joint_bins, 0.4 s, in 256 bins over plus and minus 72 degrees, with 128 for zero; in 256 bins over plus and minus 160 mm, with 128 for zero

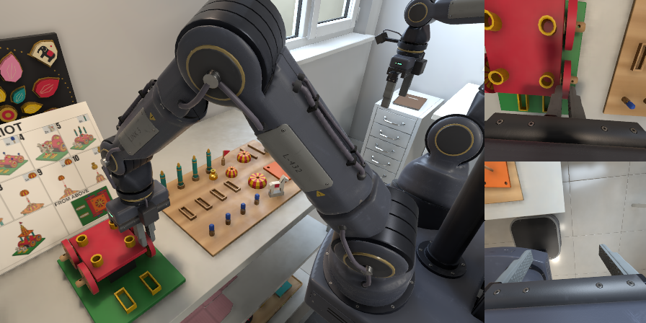R joints -5 -20 -10 121 -24 78 0, 251 -319 263, 0 0 -100, 0 -100 0, 110. L joints 21 28 -4 98 -22 47 -10, 438 394 80, 0 0 -100, 0 -100 0, 9. Torso joints 485. Base. Camera -23 580 600, 57 -59 -57, -71 -71 3

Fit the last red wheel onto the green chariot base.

128 128 128 128 128 128 128 255 128 128 128 128 128 128 128 44 128 128 128 128
